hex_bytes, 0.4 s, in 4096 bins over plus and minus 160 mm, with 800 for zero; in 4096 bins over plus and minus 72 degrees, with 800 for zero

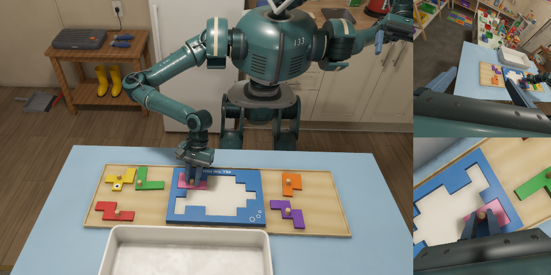R -46 797 633, -12 94 -31, -94 -1 34, 22. L 573 462 840, -25 50 -83, -97 -17 19, 110. Base. Camera 847, 0 69 72, 100 0 0

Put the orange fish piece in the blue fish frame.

7E465B6268698036DEB04800800800800800800000800800800
